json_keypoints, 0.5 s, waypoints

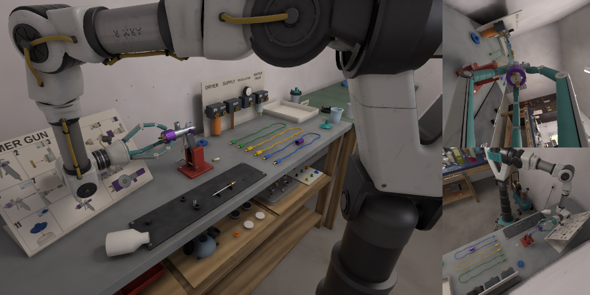R -298 -579 185, -82 57 0, 42 62 67, 49, tips 0 -31 199, 27 16 199, -27 16 200. Base. Camera 387 -222 530, -86 -20 -46, -22 98 -2
{"arm": {"points": [-199.3, -647.0, 185.4, -312.7, -600.3, 162.0, -283.5, -557.6, 208.2], "thumb": [0.0, -30.9, 198.9], "index": [26.6, 15.7, 199.4], "middle": [-27.2, 15.7, 199.9]}, "base": [0.0, 0.0, 0.000]}

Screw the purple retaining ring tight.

{"arm": {"points": [-200.1, -647.4, 184.2, -313.2, -600.0, 169.7, -284.6, -558.7, 200.0], "thumb": [0.0, -26.9, 199.9], "index": [22.6, 12.7, 199.4], "middle": [-21.3, 12.2, 198.9]}, "base": [0.3, 0.1, 0.000]}
